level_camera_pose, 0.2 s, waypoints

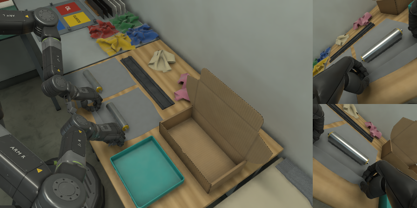R -178 828 519, 2 100 1, 84 -2 55, 5, tips 17 42 120, 21 59 123, 4 64 123, -12 63 121, -28 64 110. L -281 828 684, 2 100 1, -84 2 -54, 3, tips 16 -43 120, 21 -58 123, 4 -64 123, -13 -63 121, -28 -65 109. Base. Camera 841, 0 76 65, 100 0 0
R455707380502600501584498555005t500500500i500500500m500500500r500500500l500500500 L430707421502600501416502446003t500500500i500500500m500500500r500500500l500500500 B500500500

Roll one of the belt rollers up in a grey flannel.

R456708380502600501584498555006t499498501i500500501m500499500r500498500l501499500 L430708421502600501416502445005t499503501m500502501r500503500l500503500
